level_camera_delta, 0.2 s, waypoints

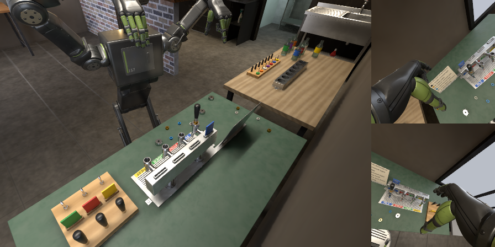R -153 229 667, 0 100 0, 53 0 -85, 96, tips 15 -12 123, 21 106 124, 4 106 125, -13 107 122, -28 104 102. L 136 270 833, -1 100 -3, -57 2 82, 72, tips 15 12 123, 15 -105 124, 6 -43 75, -10 -40 66, -21 -39 60. Base. Camera 1590, 2 69 73, 100 -3 0

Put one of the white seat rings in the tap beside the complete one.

R500500501 L534511527497497502500t500500500i500500501m501499500r500500500l500500500 B500500500
